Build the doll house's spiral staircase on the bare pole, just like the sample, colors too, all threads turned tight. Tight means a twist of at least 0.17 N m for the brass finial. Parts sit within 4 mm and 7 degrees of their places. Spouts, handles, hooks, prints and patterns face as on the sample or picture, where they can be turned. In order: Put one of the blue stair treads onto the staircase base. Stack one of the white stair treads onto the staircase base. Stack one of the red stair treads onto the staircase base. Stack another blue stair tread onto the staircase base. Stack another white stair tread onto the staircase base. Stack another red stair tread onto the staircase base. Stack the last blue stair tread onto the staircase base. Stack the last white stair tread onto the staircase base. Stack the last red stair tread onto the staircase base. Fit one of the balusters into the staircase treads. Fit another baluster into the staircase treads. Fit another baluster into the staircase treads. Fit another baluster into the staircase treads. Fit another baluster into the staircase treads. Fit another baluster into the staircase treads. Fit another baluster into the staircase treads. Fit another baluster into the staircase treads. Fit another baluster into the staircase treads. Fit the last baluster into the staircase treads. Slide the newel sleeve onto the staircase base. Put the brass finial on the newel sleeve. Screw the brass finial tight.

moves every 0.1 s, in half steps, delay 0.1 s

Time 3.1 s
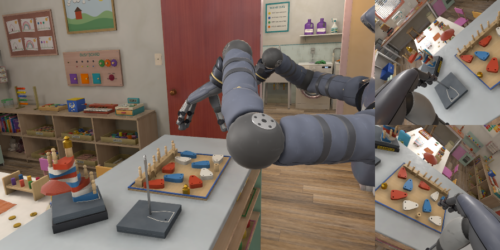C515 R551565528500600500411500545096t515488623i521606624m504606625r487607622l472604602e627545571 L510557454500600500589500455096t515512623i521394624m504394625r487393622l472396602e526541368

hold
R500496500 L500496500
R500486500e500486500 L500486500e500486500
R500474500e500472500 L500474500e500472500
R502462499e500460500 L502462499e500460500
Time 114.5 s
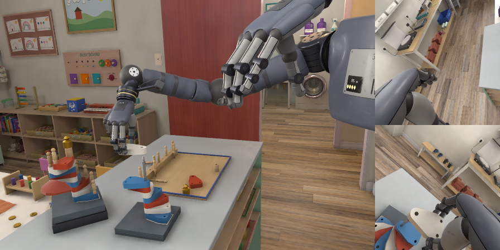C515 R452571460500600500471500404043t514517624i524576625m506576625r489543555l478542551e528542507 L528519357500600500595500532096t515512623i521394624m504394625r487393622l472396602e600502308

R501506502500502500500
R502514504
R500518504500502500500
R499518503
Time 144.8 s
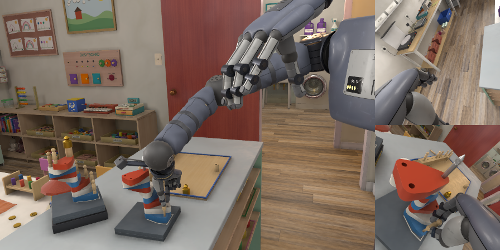C515 R477610449499600502506498600006t515537624i524559625m506558625r490543556l478542551e523535482 L527519357500600500595500532096t515512623i521394624m504394625r487393622l472396602e600503308

R500484504478500500500t500489501i499511500m500512500r500499502l500498504
Rt500490500i499509500m500510500r500498506l500499503
R501500497t500492500r500499504l501498506
Rt500496500r500499503l500500503
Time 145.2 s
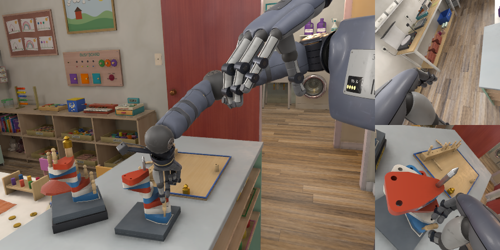C515 R477608449499599490506510599024t515529624i524568625m506567625r490541559l478540553e523534488 L528519357500600500595500532096t515512623i521394624m504394625r487393622l472396602e600503308

R500498500r500500502l500500503
R502486504l500500502
R501476508r500500502
R501476519r500500502
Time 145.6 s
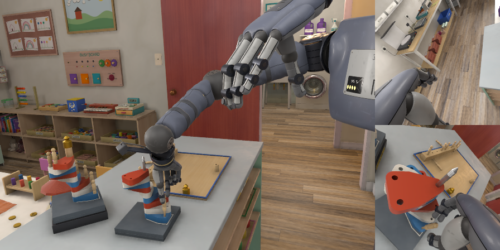C515 R478607449499600490506510599030t515525624i523569625m506569625r490541562l478540557e522533489 L528519357500600500595500532096t515512623i521394624m504394625r487393622l472396602e600503308

R502484530r500500502l501500501
R503496527r500500502
R501506519
R499512509l500499501
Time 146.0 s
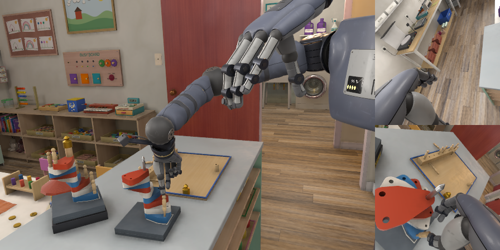C515 R478603454499600490506510599030t515525624i523569625m506569625r490541565l479540559e522531495 L528519357500600500595500532096t515512623i521394624m504394625r487393622l472396602e600503308

R499512503e498496496
R498514501e500500494
R499522503
R500528504501500497500
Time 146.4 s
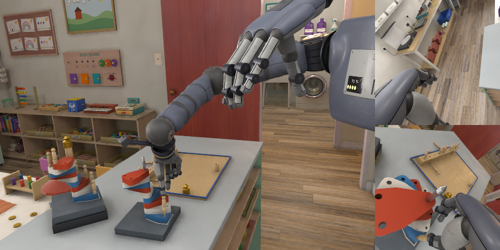C515 R477605455499599490506510599030t515524624i523569625m506569625r490541565l479539560e522531495 L528519357500600500595500532096t515512623i521394624m504394625r487393622l472396602e600503308

R500532504
R502530504
hold
Rt500506500
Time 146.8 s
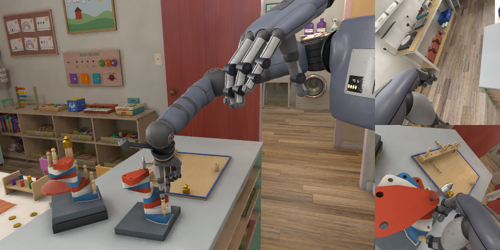C515 R477607455499599489506511599034t515520625i523569625m506569625r490541565l479539560e523532495 L528519357500600500595500532096t515512623i521394624m504394625r487393622l472396602e600503308

Rt500507500
R502516504
R501506502t499508499
R499496498t499509499i500497500m500497500
R499492492506500500500t500506499i500498500m500498500
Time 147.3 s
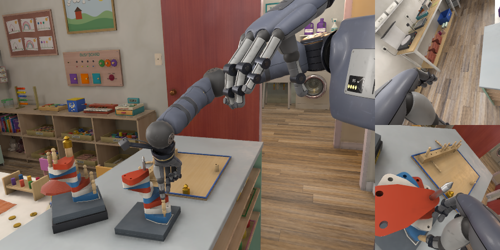C515 R478607455499599489506511599030t514525625i523569625m506569625r490541565l479539560e523532495 L528519357500600500595500532096t515512623i521394624m504394625r487393622l472396602e600503308

R499492487508500499500t501508498i500495499m500496499r500500498l500501498
R500494478511500500500t501511497i500493498m500494498r500500497l501500497
R500492474513500499500t500498500i500499500m500499500r500500501l501500500
R499494477511500500500t500494502i500502501l500500501
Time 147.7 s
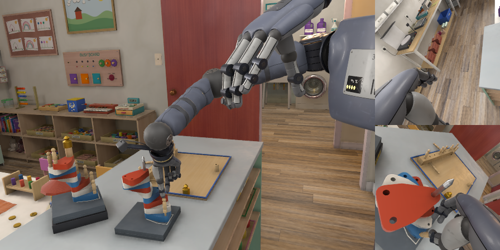C515 R477606453500600494507506600016t515533623i523564624m506565624r490541564l479539558e522532490 L528519357500600500595500532096t515512623i521394624m504394625r487393622l472396602e600503308

R498496486508500499500l500500502
R500500494r500500501
Rt500499500
hold
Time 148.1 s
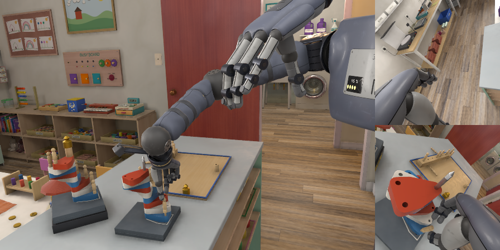C515 R477605449501600500507500600023t515528625i523566625m506566625r490541566l479539560e522532483 L527519357500600500595500532096t515512623i521394624m504394625r487393622l472396602e600503308

hold
R503512501
R503524501t500504500i500496500m500497500
R503524501t500505500i500495500m500496500
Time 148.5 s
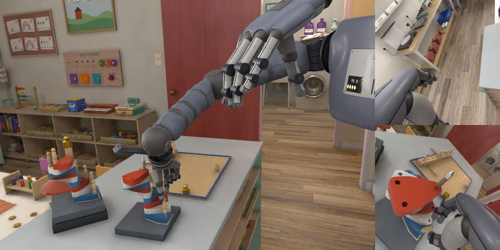C515 R477606449501600500507500600023t515527624i523566625m506566625r490540566l479539560e523533483 L528519357500600500595500532096t515512623i521394624m504394625r487393622l472396602e600503308

R501516502t500505500i500495500m500496500
Rt500505500i500495500m500496500
R500502500t500504500i500495500m500496500
Rt500504500i500495500m500496500
